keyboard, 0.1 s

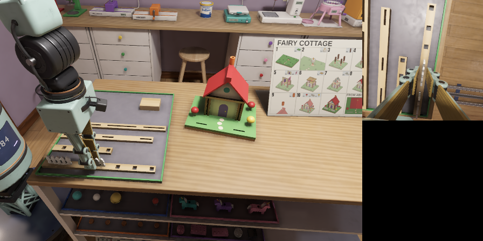R -262 530 426, -1 100 0, -6 0 -100, 22. Camera 578, 1 66 75, 100 -2 0

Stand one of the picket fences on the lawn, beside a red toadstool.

-
